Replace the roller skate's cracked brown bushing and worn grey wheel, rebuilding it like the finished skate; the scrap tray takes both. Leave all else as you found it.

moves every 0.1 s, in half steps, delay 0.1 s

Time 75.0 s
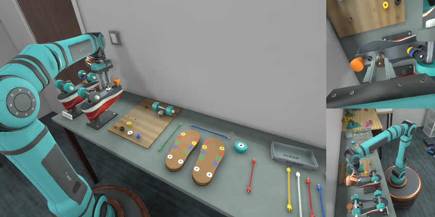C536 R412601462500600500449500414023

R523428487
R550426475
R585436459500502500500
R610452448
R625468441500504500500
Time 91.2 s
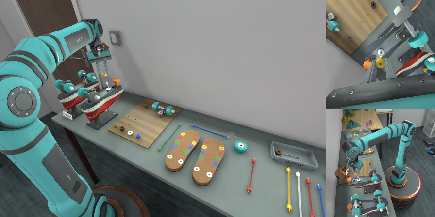C536 R412590462500600500413500451023

R500506497
hold
hold
hold
R501508499
R503518497
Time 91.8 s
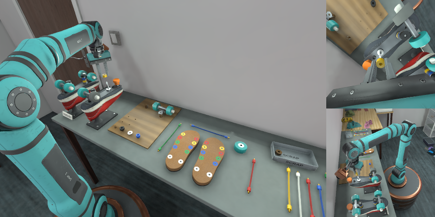C536 R412591462500600500413500451023

R502530496
R502536496
R502532496
R500528497
R500524497
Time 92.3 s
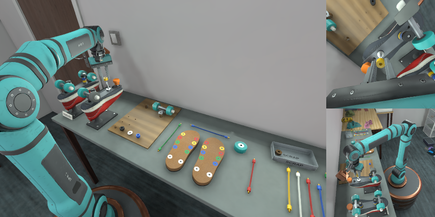C536 R412597462500600500413500451023

R500524497
R500528497
R500528497
R500520497
hold
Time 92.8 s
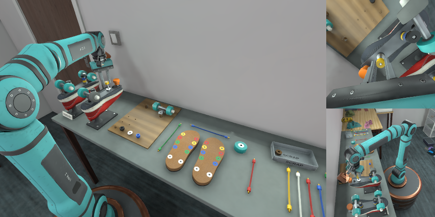C536 R412603461500600500413500451023

hold
hold
hold
R501510499
R500522500
R499534499
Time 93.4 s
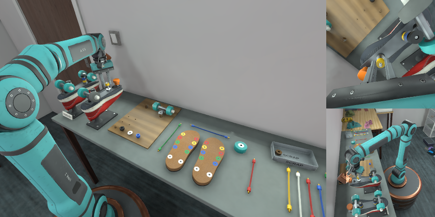C536 R412605461500600500413500451023

R499534499
R500524497
hold
hold
hold
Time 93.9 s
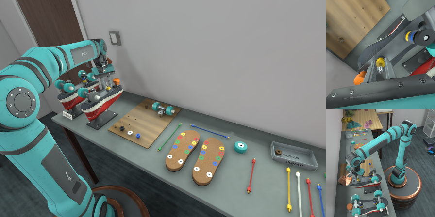C536 R412610462500600500413500451023

R500498497500500500511
hold
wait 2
R500496497
R500486497
R500472497
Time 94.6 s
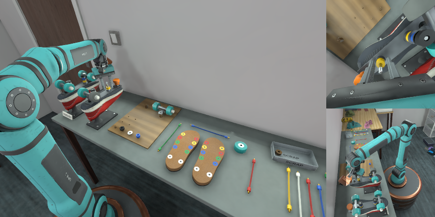C536 R412610461500600500413500451034

R501452499
R501438499
R500430500
R504428496
R530440491500498500500
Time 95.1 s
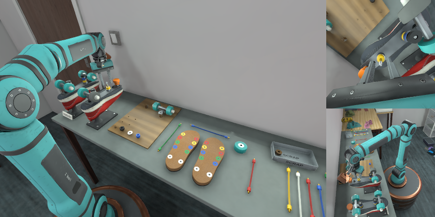C536 R412600462500600500413500451034

R563454485500494500500
R598480480500486500500
R620502476500480500490
R631522474500476500500
R634532471500476500500
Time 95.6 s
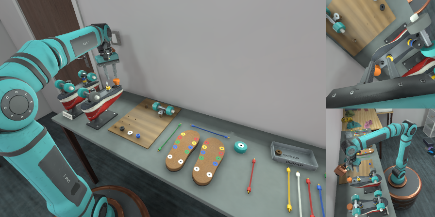C536 R427594459499600500417499445024

R634540471501476499500
R633542472500476497500
R631548474500474497500
R630552475499474499500
R628556474500474500500
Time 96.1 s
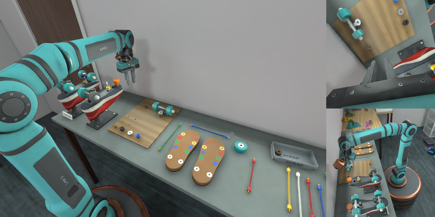C536 R454603453499600500428500431024

R626558474500474500500
R623564473500474497500
R618570475500474497500
R610578477500476497500
R598582480499480499500
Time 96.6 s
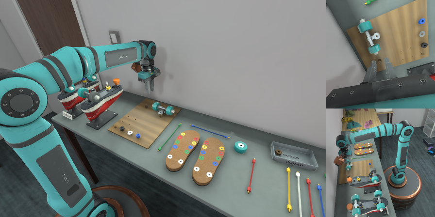C536 R480616449499600500441500419024

R573582484499486499500
R547572489
R521554494501496499500
R506536497
R500518500
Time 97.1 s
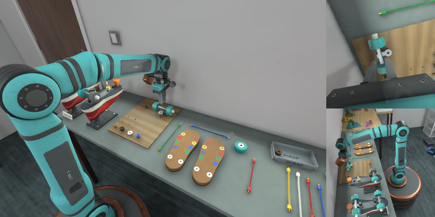C536 R492631446499600500448500415024

R499508499
R499502499
hold
hold
hold
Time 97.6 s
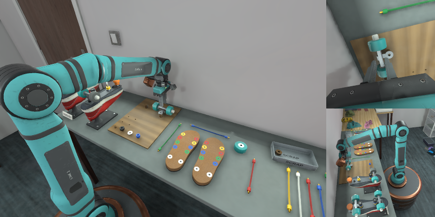C536 R492633446500600500448500414024

hold
R499506499
R497514500500498500500
R497526500
R497530500
R499530499
R497526497
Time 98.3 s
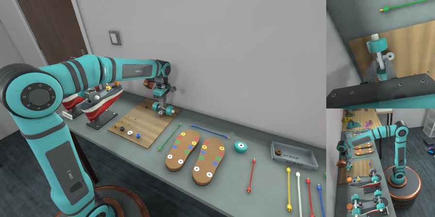C536 R492638446500600500449500414024

R499518499
hold
hold
R499498499500500500476
hold
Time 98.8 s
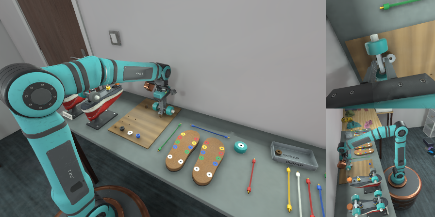C536 R492640446500600500449500414018

hold
hold
hold
hold
R499476499
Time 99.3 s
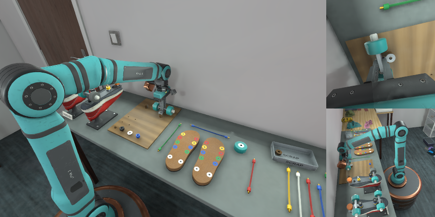C536 R492640446500600500449500414013

R496450498
R487418501
R473394506
R451384512
R433382519
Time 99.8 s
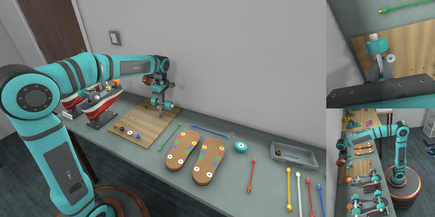C536 R489626447500600500449500414013

R417390522
R408396525
R401404526
R397408527
R393414529
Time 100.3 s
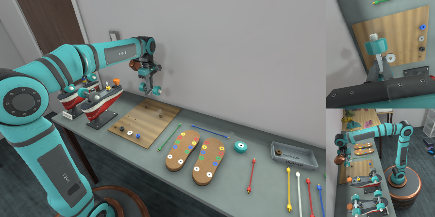C536 R471605452500600500449500414013

R390416528
R386420530
R384424531
R383430532
R381434534
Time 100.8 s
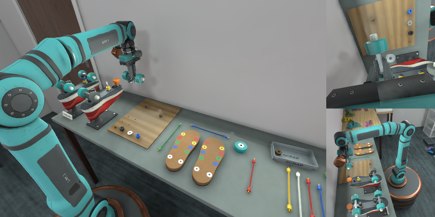C536 R448589459500600500449500414013

R378442534
R376448534
R377462532
R384478531
R410504524
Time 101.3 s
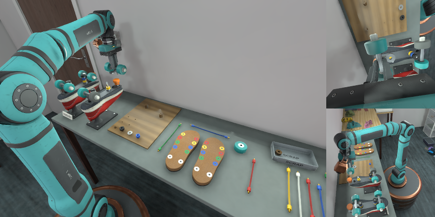C536 R423580466500600500449500414013

R439528516
R469536507
R489532502
R499516499500502500500
R500508497
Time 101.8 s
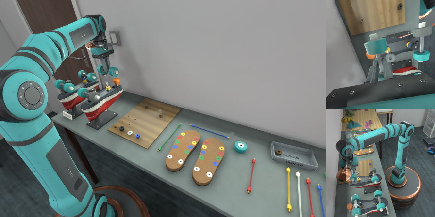C536 R415586468500600500449500414013

hold
hold
hold
hold
R501508499
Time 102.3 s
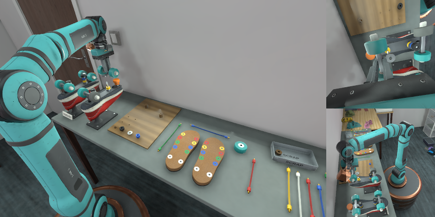C536 R415586468500600500448500414013

R501522499
R501538499
R500544497
R500542497
R500536497
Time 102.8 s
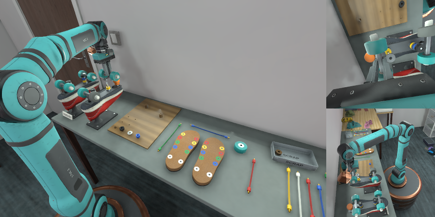C536 R415594468500600500448500414013

R500534497
R500534497
R500526497
hold
hold
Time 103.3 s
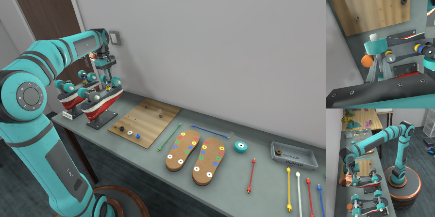C536 R415601468500600500448500414013

hold
hold
hold
R500508497
R500518497
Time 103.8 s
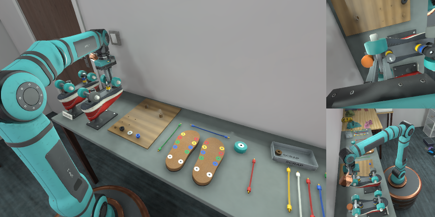C536 R415601468500600500448500414013

R500520497
hold
hold
hold
R501500499500500500511
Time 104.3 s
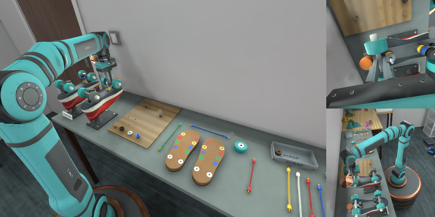C536 R415604468500600500448500414013

hold
hold
hold
R500490497
R500476497
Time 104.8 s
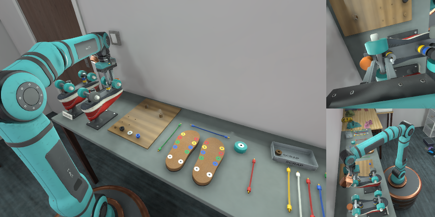C536 R416604468500600500448500414024

R500456497
R499438499
R506430486
R518432467500496500500
R538450438500490500500
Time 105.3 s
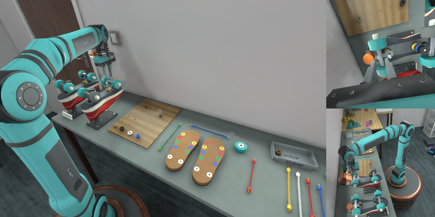C536 R416593467500600500449500414024

R556476410500480500500
R566506392500472500506
R571524385500468500500
R569538384500466500500
R569546387500466500500
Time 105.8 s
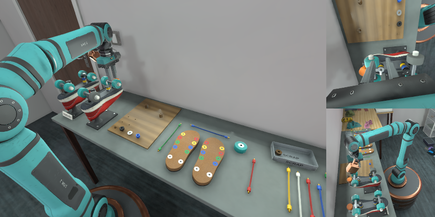C536 R429593447500600500465500406030

R568554388499466499500
R568558391499466499500
R566562392499466499500
R563566395500466500500
R562570396500466500500
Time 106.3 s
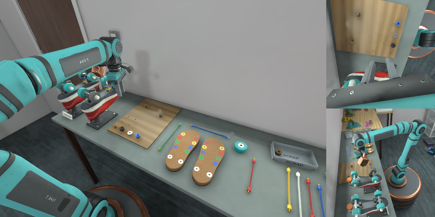C536 R443605425499600500489500401030

R562576399499466499500
R559582402499466499500
R557588406499466499500
R551594414499466499500
R547600424499470499500
